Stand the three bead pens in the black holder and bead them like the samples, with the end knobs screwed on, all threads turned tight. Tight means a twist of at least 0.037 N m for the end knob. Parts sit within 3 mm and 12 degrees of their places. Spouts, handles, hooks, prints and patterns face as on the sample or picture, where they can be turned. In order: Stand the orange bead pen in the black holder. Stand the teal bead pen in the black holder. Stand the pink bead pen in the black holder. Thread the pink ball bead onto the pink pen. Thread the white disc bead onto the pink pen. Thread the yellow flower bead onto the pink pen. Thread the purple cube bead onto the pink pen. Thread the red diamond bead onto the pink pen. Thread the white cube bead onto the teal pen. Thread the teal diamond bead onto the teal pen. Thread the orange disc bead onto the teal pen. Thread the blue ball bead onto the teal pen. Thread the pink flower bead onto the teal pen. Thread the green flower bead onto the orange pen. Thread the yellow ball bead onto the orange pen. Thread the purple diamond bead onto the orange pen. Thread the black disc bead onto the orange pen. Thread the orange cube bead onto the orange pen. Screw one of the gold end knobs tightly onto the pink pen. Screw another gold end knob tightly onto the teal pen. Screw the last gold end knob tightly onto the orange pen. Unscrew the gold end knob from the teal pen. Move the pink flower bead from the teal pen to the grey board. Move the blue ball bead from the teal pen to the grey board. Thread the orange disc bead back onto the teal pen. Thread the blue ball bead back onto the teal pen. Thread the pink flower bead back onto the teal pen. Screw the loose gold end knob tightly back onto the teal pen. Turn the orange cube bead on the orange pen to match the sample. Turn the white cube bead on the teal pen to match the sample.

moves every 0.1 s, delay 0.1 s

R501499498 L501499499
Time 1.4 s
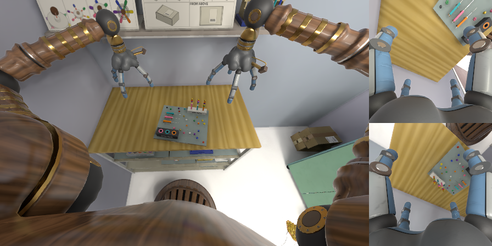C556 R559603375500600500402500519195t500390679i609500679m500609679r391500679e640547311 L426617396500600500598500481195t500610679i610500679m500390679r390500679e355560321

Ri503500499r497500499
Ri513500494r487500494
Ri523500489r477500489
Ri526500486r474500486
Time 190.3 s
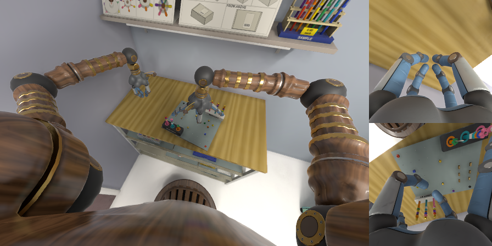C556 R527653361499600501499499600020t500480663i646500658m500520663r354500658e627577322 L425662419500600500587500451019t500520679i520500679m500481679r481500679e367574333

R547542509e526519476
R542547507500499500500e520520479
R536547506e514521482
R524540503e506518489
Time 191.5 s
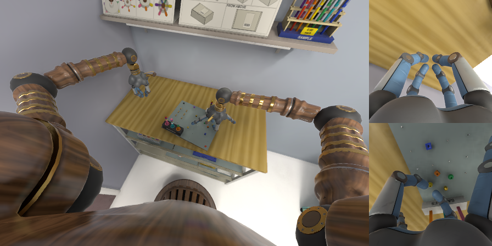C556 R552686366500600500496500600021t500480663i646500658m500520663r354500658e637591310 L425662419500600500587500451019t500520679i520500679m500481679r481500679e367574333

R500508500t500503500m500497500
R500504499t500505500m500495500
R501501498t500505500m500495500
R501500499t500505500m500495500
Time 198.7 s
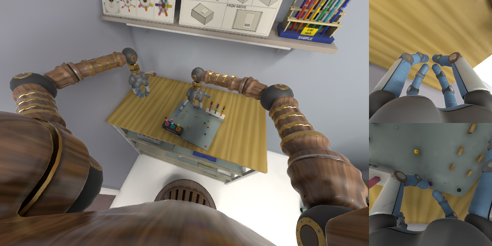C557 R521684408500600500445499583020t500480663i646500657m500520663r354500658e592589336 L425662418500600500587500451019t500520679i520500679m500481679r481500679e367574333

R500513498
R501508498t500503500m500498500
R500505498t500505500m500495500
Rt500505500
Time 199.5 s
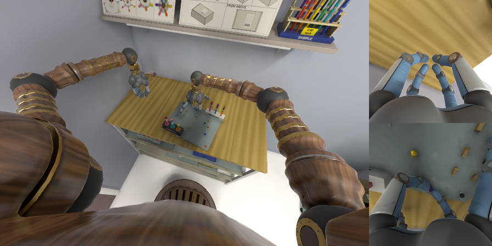C557 R520689408500600500444500583011t500485663i646500657m500516663r354500658e591591335 L425662418500600500587500451019t500520679i520500679m500481679r481500679e367574333

Rt500503499i492500506m500496498r506500505
Ri493500505r505500504
R501498498i492500506
R501497499i495500504r500500499
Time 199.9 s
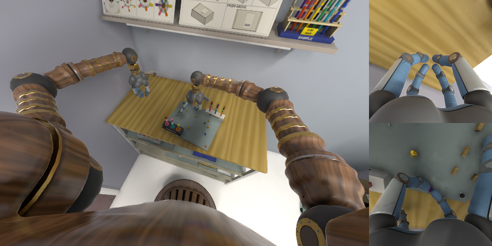C557 R520689408500600500444500583009t500486663i639500663m500515663r363500666e591591335 L425662418500600500587500451019t500520679i520500679m500481679r481500679e367574333

R501495499t500502498i495500504
R501492499i495500503
R499486497
R498477493e502488503
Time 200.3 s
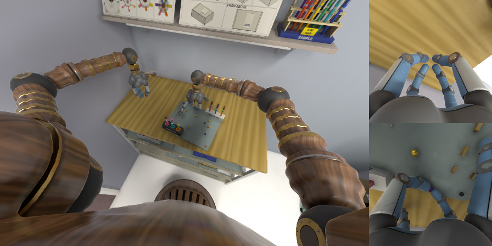C557 R520687408500600500444500583009t500486663i632500668m500515663r367500669e592590335 L425662418500600500587499451019t500520679i520500679m500481679r481500679e367574332

R495467486500501500500e506482503
R489457477500502500500e509479502
R484453469500503500500e510478501
R482454464500503500500
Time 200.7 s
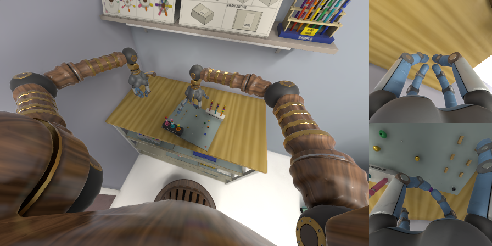C557 R516671400500600501446499584009t500486663i631500668m500515663r368500669e598580336 L425662418500600500587499451019t500520679i520500679m500481679r481500679e367574332

R480459460499504500500
R478465456499504500500e500486502
R476473452499504500500e498490502
R474482449499505500500e493495503
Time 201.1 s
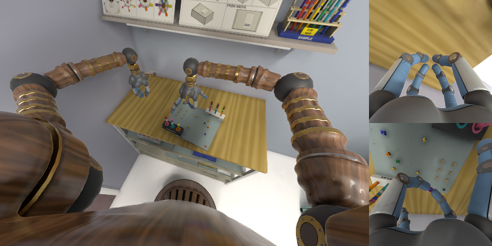C557 R507654383501600502451499587009t500486663i631500668m500515663r368500669e600573336 L425662418500600500587499451019t500520679i520500679m500481679r481500679e367574333

R473491447498505500500e488501504
R473497448498505500500e487504504
R476500454499504501500e486505504
R483500465499503501500
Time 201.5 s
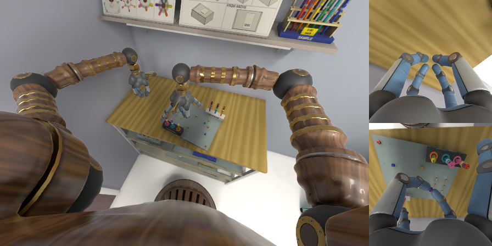C557 R495651360501600501458499591009t500486663i631500668m500515663r368500669e596573338 L425662419500600500587499451019t500520679i520500679m500481679r481500679e367574333

R490500479
R496500491
hold
R501499499
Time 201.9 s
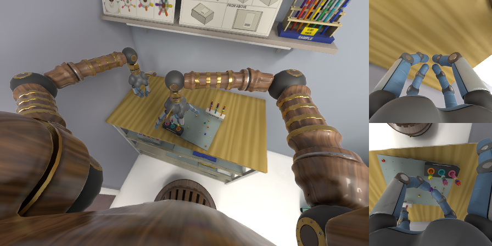C557 R491651353500600501460500592009t500486663i631500668m500515663r368500669e594574338 L425662419500600500587500451019t500520679i520500679m500481679r481500679e367574333

hold
R502502499
R502509499
R502511499
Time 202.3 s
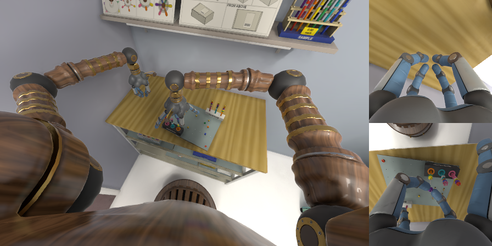C557 R492652353500600500460500592009t500486663i631500668m500515663r368500669e595575338 L425662419500600500587500451019t500520679i520500679m500481679r481500679e367574333

R502509499
R501507499
R500506499t500501499m499496497
R500508498
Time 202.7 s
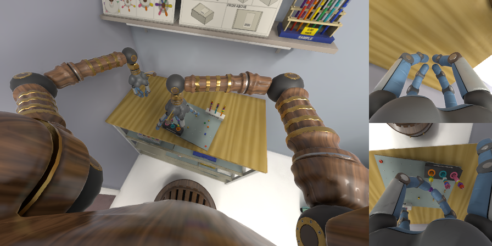C557 R492656353500600500460500592009t500486663i631500668m500515663r368500669e594578337 L425662419500600500587500451019t500520679i520500679m500481679r481500679e367574333

R500511498e497504500
R500513499
R501513499
R501510498t500501500m500498499r497500498
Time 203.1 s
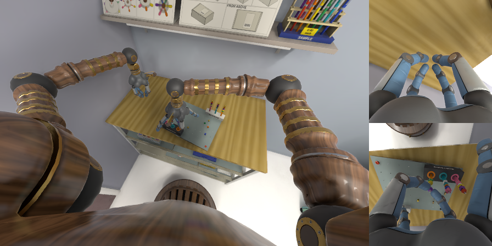C557 R492662353500600500460500592010t500486663i631500668m500515662r368500669e594581337 L425662419500600500587500451019t500520679i520500679m500481679r481500679e367574333

R501505499t500501500m500500501r499500500
R501502499t500499500m500501500
Rt500498500m500502500
Rt500497499m500502499r502500501
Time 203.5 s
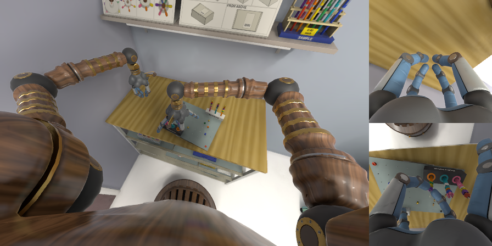C557 R492664353500600500460500592011t500485664i631500668m500516663r368500669e594582337 L425662419500600500587500451019t500520679i520500679m500481679r481500679e367574333

Rt500497499m500503499r500500501
Rt500497500i505500497m500503500r496500497
Ri509500494r490500493
R500492499t500499500i510500493r490500492
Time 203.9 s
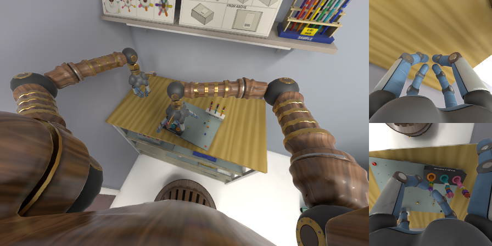C557 R492664353500600500460500592018t500481663i633500667m500519662r368500669e594582337 L425662419500600500587500451019t500520679i520500679m500481679r481500679e367574333

R500479499500499500500i509500493
R501468499500497500500i507500495r492500493e500482503
R502463501500495500500r495500496e501478503
R502469511500492500500i502500498r495500496e498481503
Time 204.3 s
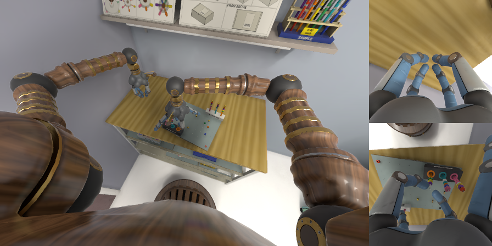C557 R492654353500600500457500590019t500481663i645500658m500519663r359500662e595574338 L425662419500600500587499451019t500520679i520500679m500481679r481500679e367574333

R504485524500490500500r496500496
R506496539500489500500i503500497
R508499552500488500500i503500497r497500498e490498503
R508501557500487500500i503500497r497500497e486498504
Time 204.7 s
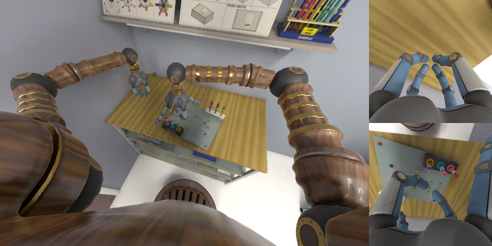C556 R493648367500600500443500582019t500481663i642500661m500519663r358500661e593571339 L425662419500600500587500451019t500520679i520500679m500481679r481500679e367574333

R508504558501488500500i503500497r496500496e484500504
R508512556502490500500i503500497r498500498e479504505
R508522554502491500500i503500497e476511504
R507532550502491500500e472518503
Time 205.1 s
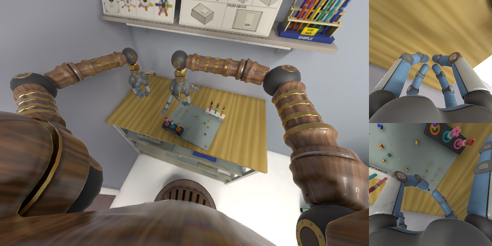C557 R496652393500600499430501571019t500481663i641500662m500519663r354500657e585573340 L425662418500600500587500451019t500520679i520500679m500481679r481500679e367574333

R507539545502492500500i503500497e468520503
R506543539502494500500i503500497e466523501
R505546534502495500500i506500495e463525499
R505543524502496500500e466523498
